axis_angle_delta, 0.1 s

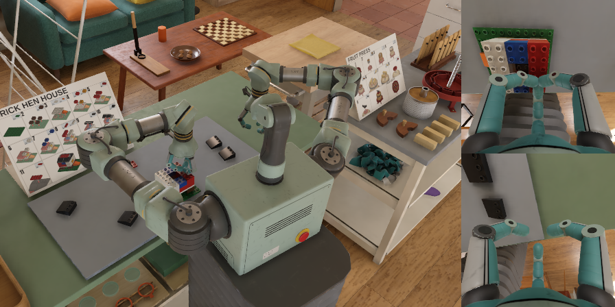R 468 -319 950, 0 0 -100, -54 -84 0, 32, tips 0 -24 132, 21 12 133, -21 12 132. L 422 17 933, 3 -1 -100, 63 -77 3, 0, tips 0 8 132, 7 -4 133, -7 -4 132. Base. Camera -549 553 1965, 61 -46 -65, -56 -83 6

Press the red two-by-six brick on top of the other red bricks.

right position: 0.0 0.0 -0.1; rotation: -0.79 0.58 -0.21 0.1; gripper: 3.2; thumb: 0.0 0.0 0.0; index: 0.0 0.0 0.0; middle: 0.0 0.0 0.0
left position: -0.8 -0.1 -0.7; rotation: 0.73 0.68 0.08 0.2; gripper: 0.0; thumb: 0.0 -0.1 -0.1; index: -0.2 0.1 -0.2; middle: 0.2 0.1 -0.1
base: 0.0 0.0 0.0
